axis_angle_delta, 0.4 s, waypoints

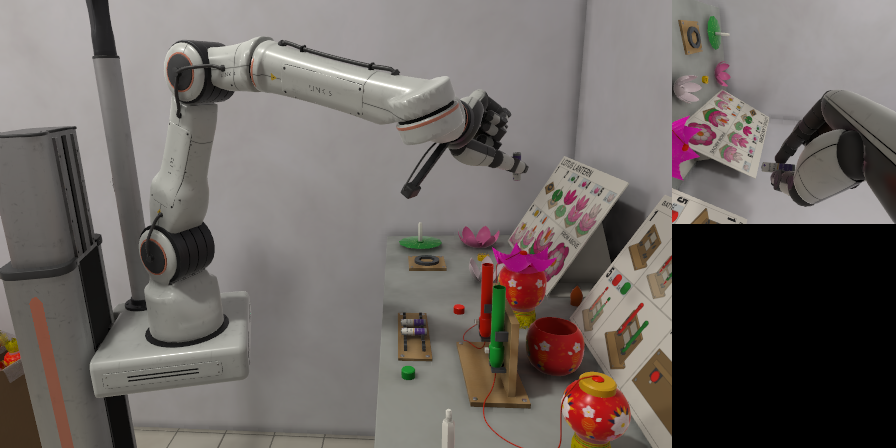R 683 -175 1142, 87 11 -48, 1 97 24, 0, tips 17 51 176, 23 81 178, 9 64 89, -14 61 80, -31 59 72. Camera 247 -995 1285, 14 96 -26, 99 -15 -5

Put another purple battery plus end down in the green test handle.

position: -6.1 -10.4 -8.1; rotation: -0.75 0.66 0.08 25.5; thumb: 0.1 0.8 -0.2; index: 0.2 -0.8 -0.3; middle: 0.0 0.0 0.0; ring: 0.0 0.0 -0.1; little: 0.1 -0.1 0.1
